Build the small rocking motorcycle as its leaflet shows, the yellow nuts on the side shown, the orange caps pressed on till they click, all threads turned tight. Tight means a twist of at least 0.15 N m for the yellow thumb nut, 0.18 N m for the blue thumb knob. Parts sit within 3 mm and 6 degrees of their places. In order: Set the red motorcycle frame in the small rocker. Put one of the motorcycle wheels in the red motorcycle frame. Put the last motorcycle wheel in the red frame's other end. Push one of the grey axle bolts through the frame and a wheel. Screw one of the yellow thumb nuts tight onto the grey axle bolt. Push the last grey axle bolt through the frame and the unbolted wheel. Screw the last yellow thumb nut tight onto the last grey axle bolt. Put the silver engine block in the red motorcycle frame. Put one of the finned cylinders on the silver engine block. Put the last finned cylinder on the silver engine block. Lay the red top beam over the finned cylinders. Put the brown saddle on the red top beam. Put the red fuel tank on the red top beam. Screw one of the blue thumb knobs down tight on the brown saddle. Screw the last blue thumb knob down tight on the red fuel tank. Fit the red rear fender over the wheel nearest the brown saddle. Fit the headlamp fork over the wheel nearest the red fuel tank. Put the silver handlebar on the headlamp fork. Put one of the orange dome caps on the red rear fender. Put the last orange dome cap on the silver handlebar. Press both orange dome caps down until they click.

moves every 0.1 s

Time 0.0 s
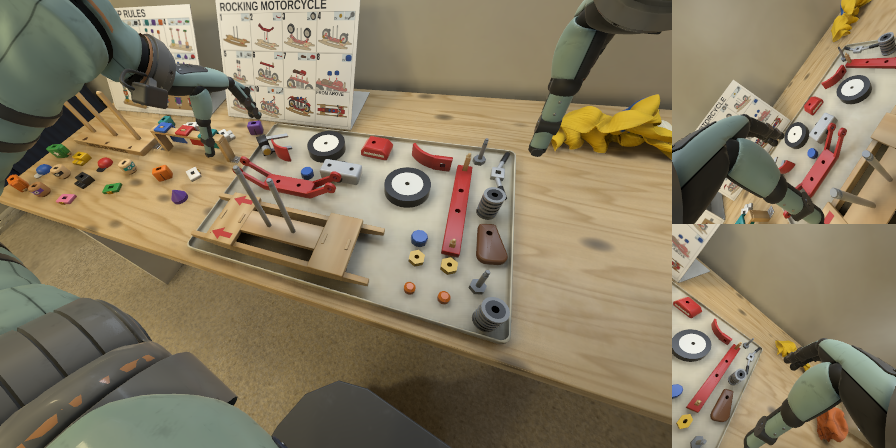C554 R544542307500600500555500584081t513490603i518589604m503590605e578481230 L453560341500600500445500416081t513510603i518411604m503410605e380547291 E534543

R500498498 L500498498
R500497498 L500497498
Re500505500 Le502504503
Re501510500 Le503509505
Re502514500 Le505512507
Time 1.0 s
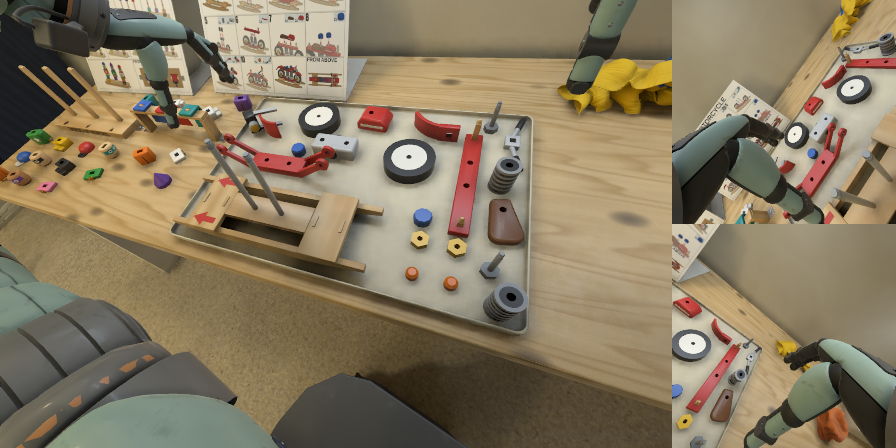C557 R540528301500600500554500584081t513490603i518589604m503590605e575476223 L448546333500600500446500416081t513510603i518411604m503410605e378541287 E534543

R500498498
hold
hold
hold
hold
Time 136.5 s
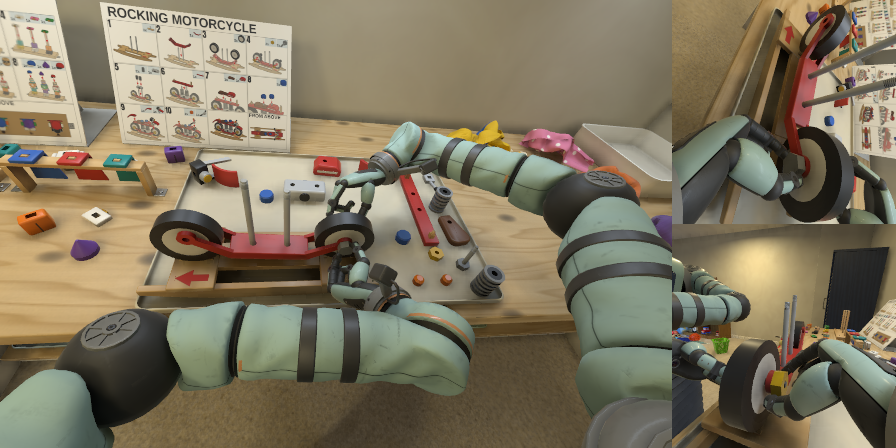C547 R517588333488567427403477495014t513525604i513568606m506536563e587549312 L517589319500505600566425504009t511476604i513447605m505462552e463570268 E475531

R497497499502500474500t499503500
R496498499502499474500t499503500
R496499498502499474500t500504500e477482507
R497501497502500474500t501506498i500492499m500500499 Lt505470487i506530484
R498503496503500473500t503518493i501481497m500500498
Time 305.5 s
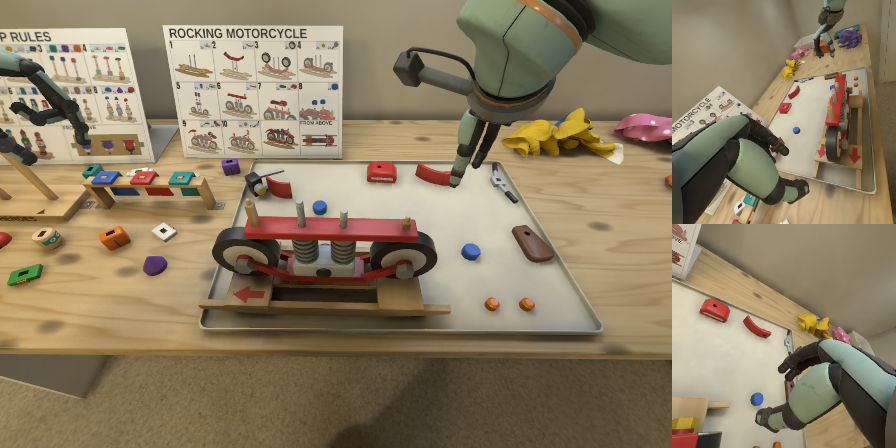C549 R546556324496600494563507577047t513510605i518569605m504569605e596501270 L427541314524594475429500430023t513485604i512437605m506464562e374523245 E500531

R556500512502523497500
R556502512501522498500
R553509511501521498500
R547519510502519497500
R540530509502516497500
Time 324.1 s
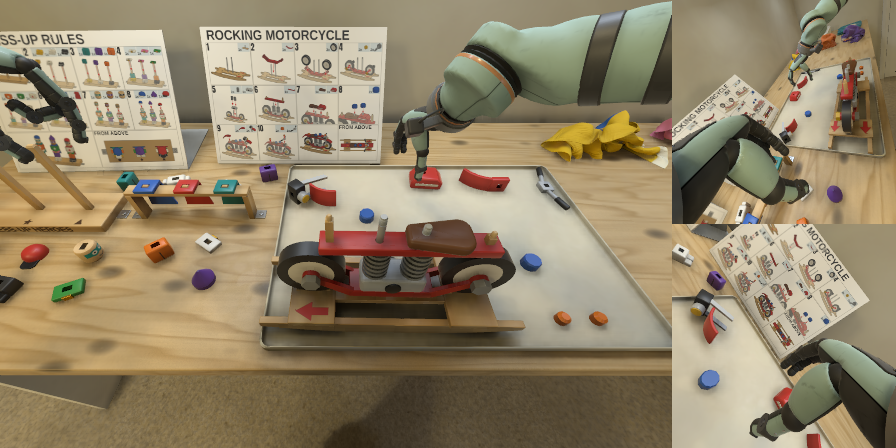C549 R534575353500600499476501597066t513500605i518578605m503578605e590509279 L427540314524594475429500430023t513485604i512437605m506464562e374523244 E500531

R530528540501515500500
R529528540502516500500
R527526537502515500500
R524523533501513500500
R517516524501510500500
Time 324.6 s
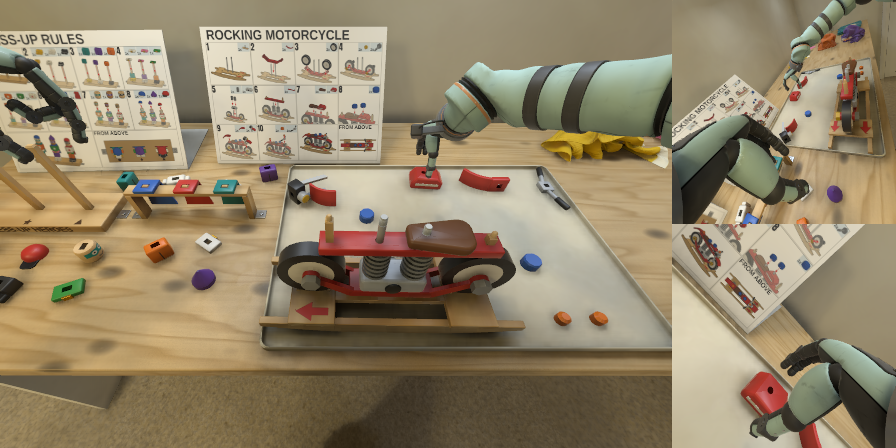C549 R550591374500600499503501600066t513500605i518578605m503578605e583524288 L427540314524594475429500430023t513485604i512437605m506464562e374523244 E500531

R510509515502507500500
R504502506
hold
R500498499
hold
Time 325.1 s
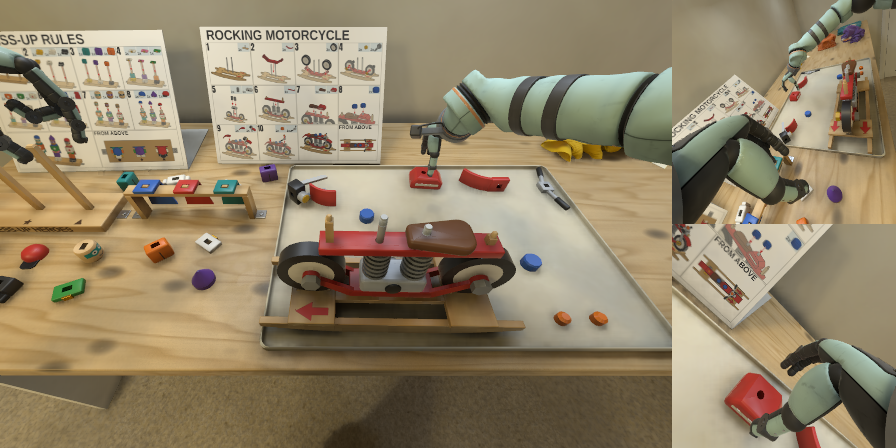C549 R552593379500600500509500600066t513500605i518578605m503578605e581527290 L427540314524594475429500430023t513485604i512437605m506464562e374523244 E500531

Rt500502500i500497500m500497500
R500503498i500498500m500499500
R500508498t500507501i500495501m500498500
R500514499t500503500i500498500m500497500
R501517499t500504500i500496500m500498500
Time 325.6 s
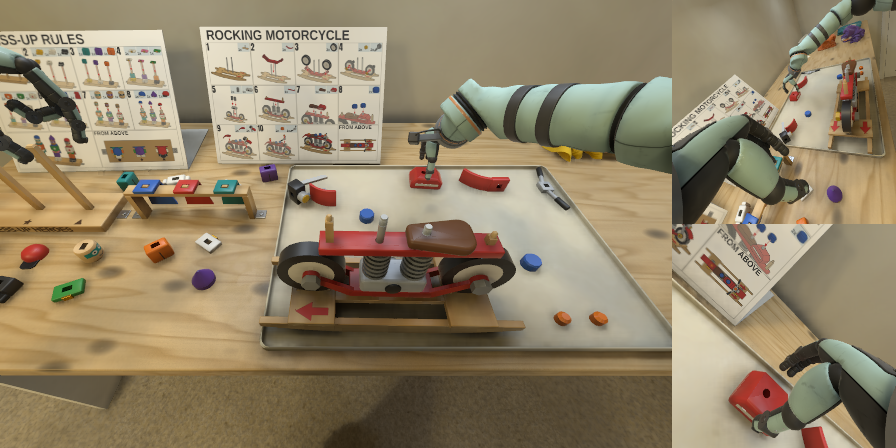C549 R552598379500600500509500600058t513505605i518574606m503576605e580530291 L427540314524594475429500430023t513485604i512437605m506464562e374523244 E500531

R501516499t500498500i500500499m500498500
R501514498t500501500i500499500
R500509498t500499500i500501500
R500505498
hold
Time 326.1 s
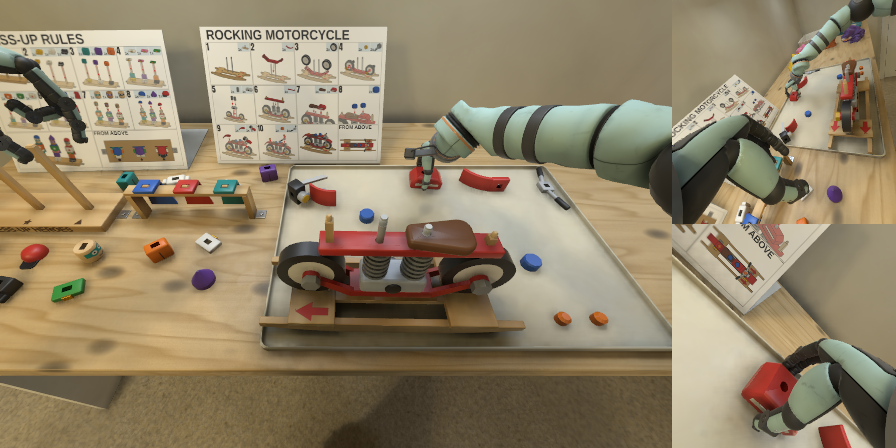C549 R552605379500600500509500600056t513505605i518573605m503574605e580534292 L427540314524594475429500430023t513485604i512437605m506464562e374523244 E500531

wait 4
R500498498
hold
hold
Rt500501500i500497500m500497500
Rt500503500i500495500m500495500
Ri500495500m500495500
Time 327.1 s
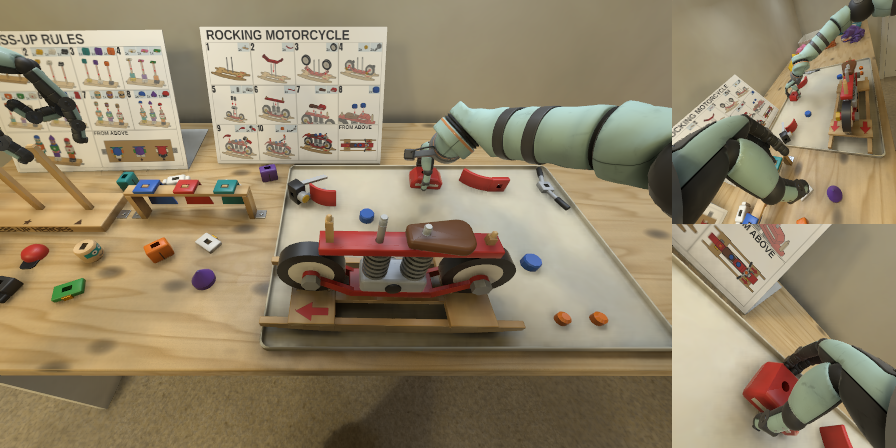C549 R552605379500600500509500600052t513506605i518570605m504571605e580534292 L427540314524594475429500430023t513485604i512437605m506464562e374523244 E500531

Rt500503500i500495500m500495500
Rt500503500i500495500m500495500
Ri500495500m500495500
Rt500503500i500498500m500495500
Rt500502500m500499500
Rt500508499i500496499m500498499
Rt500513499i500492499m500497499
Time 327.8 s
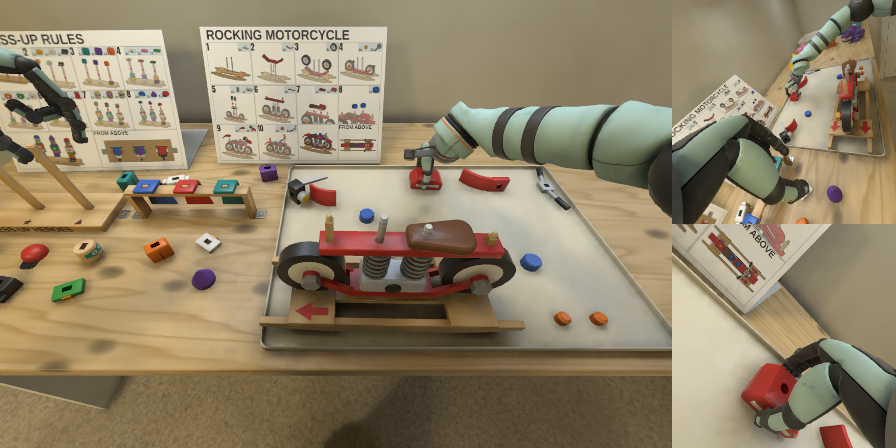C549 R552605379500600500509500600045t513508605i518566605m504566606e580534292 L427540314524594475429500430023t513485604i512437605m506464562e374523244 E500531

Rt501514499m500496499
Rt501515499i500490499m500494499
Rm500493499
Rt501514498
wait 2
R501495498
R501490498
R500480498
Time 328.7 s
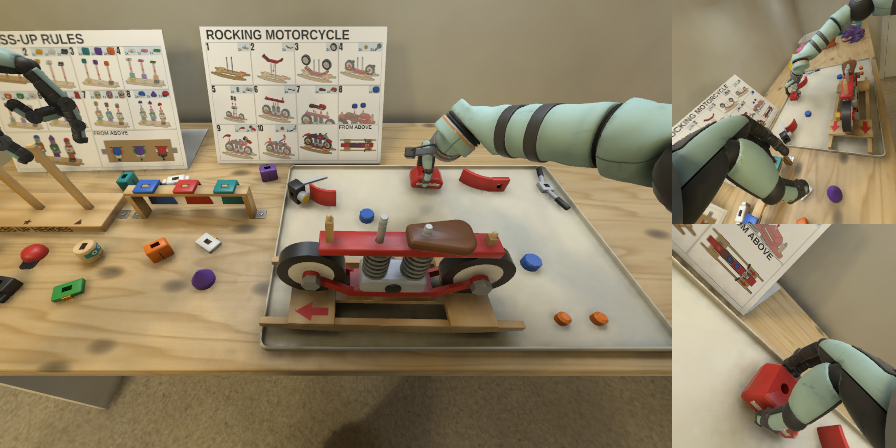C549 R552603379500600500509500600043t513509605i518564605m503565606e580533291 L427540314524594475429500430023t513485604i512437605m506464562e374523244 E500531

R500468498
R501456498
R501447498
R500443498
R499444496500502499500
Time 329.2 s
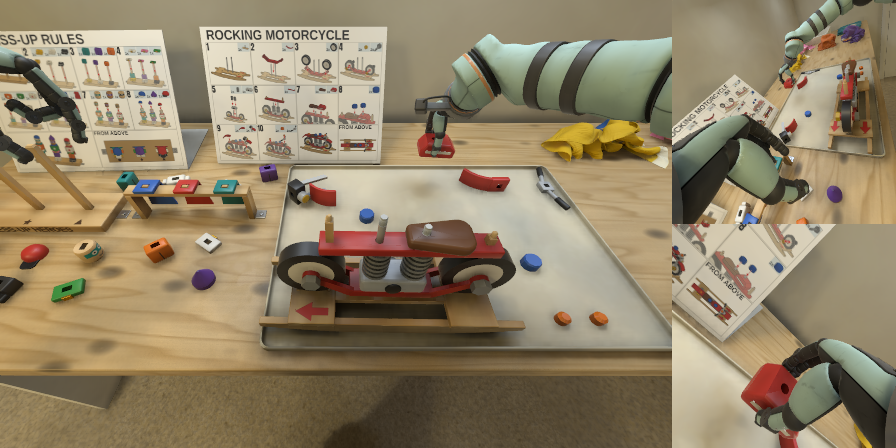C549 R552579379500600501509499600043t513509605i518564605m503565606e581521288 L427540314524594475429500430023t513485604i512437605m506464562e374523244 E500531

R497453492500508500500
R495464487500514500500e486476495
R492478481499521500500
R489487476499526500500
R489492475500529499500
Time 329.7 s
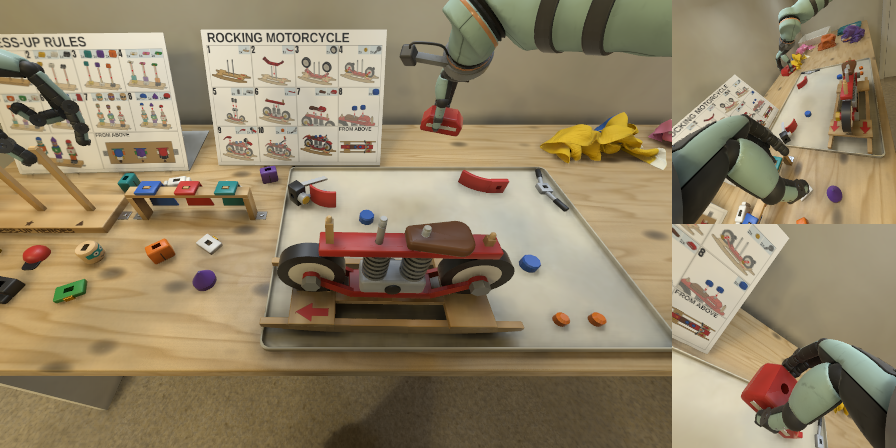C549 R548564371499600500539500592043t513509605i518564605m503565606e575507284 L427541314524594475429500430023t513485604i512437605m506464562e374523244 E500531

R489493475500530499500
R489493474500529500500
R489493474500529500500
R489494473499530500500
R489494474499530500500e475501502
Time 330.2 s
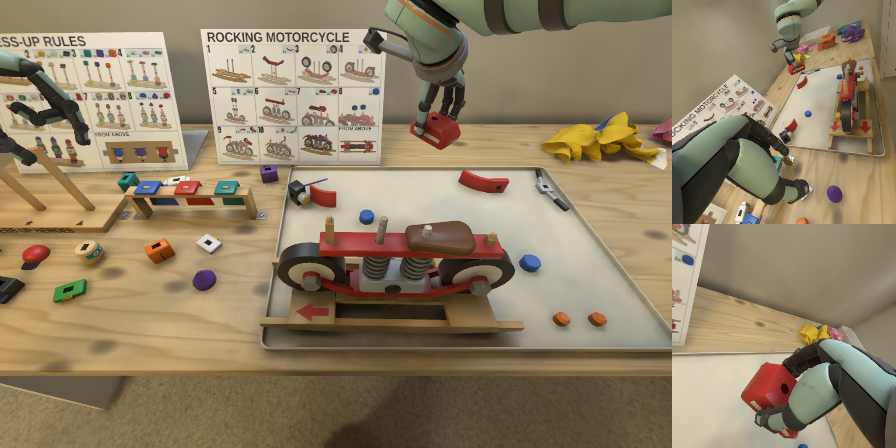C549 R541560358499600501582500557043t513509605i518564605m503565606e563500282 L427541314524594475429500430023t513485604i512437605m506464562e375523244 E500531

R489493474499529499500e476503503
R489494475499529499500
R488494474500530500500e477505503
R489494474500530500500e481507503
R489494474499529500500e481506502
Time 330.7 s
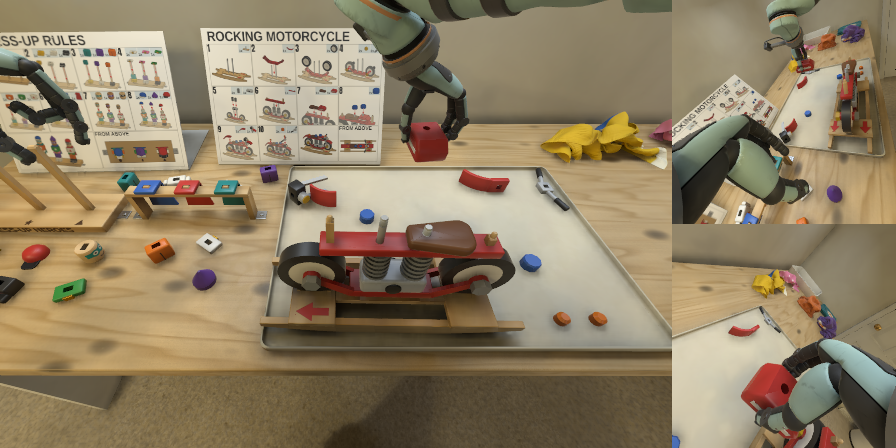C549 R535557344500600501600500504043t513509605i518564605m503565606e553499281 L427540314524594475429500430023t513485604i512437605m506464562e375523244 E500531

R489494474499529500500
R489494474499530500500
R489494474499530500500
R490494474500529500500
R490494474500529500500
